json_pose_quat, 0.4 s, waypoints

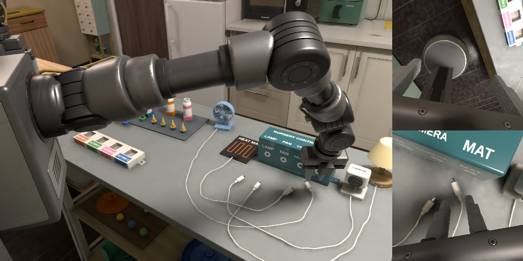R 92 -822 69, 32 -11 -94, -31 -95 0, 25. L 383 -55 366, 0 0 -100, 0 -100 0, 110. Base. Camera -494 -328 665, 83 -21 -52, -27 -96 -5
{"right": {"position": [0.092, -0.822, 0.069], "rotation": [0.027, 0.973, -0.154, 0.170], "gripper": 0.025}, "left": {"position": [0.383, -0.055, 0.366], "rotation": [0.001, -1.000, 0.000, 0.000], "gripper": 0.110}, "base": [0.000, 0.000, 0.000]}

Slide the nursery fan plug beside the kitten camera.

{"right": {"position": [0.112, -0.827, 0.017], "rotation": [0.028, 0.973, -0.157, 0.170]}, "left": {"position": [0.383, -0.054, 0.366]}}
